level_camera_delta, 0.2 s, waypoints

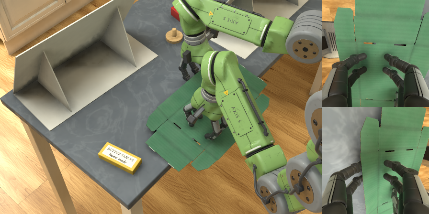R 94 977 879, 15 98 -14, 74 -20 -64, 43, tips 19 -31 147, 18 28 147, -18 28 147, -18 -28 147. L 91 991 729, -10 99 9, -75 -13 65, 39, tips 18 27 146, 18 -28 146, -18 -29 147, -18 26 146. Base. Camera 1008, -2 78 63, 100 3 0

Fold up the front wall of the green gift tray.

R504497496502499502496t500504500i500500500m500500500r500501500 L499511500491500490503t500501501i500498501m500500501r500504502 B500500500
